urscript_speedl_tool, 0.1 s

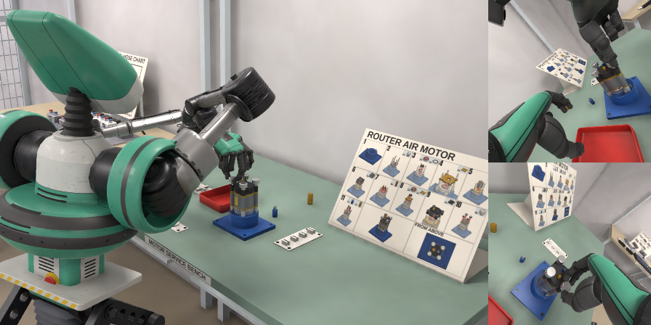R -29 567 1440, 1 100 -1, 78 -1 -62, 15, tips 15 31 124, 23 61 125, 6 61 126, -10 42 56, -22 42 51. L -21 602 1602, 31 94 -13, -86 34 37, 68, tips 15 -5 125, 24 -88 125, 6 -88 125, -10 -40 66, -22 -39 60. Base. Camera 722, 0 34 94, 100 -1 0

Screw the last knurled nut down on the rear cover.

speedl(in_tool([0.004, 0.001, -0.011, -0.01, 0.01, -0.92]), a=5) # right
rq_move(210) # right
set_thumb([0.000, 0.000, 0.000]) # right
set_index([0.000, 0.000, 0.000]) # right
set_middle([0.000, 0.000, 0.000]) # right
set_ring([0.000, 0.000, 0.000]) # right
set_little([0.000, 0.000, 0.000]) # right
speedl(in_tool([0.000, 0.000, 0.000, 0.00, 0.00, 0.00]), a=5) # left
rq_move(74) # left
set_thumb([0.000, 0.000, 0.000]) # left
set_index([0.000, 0.000, 0.000]) # left
set_middle([0.000, 0.000, 0.000]) # left
set_ring([0.000, 0.000, 0.000]) # left
set_little([0.000, 0.000, 0.000]) # left
set_base([0.000, 0.000, 0.00])
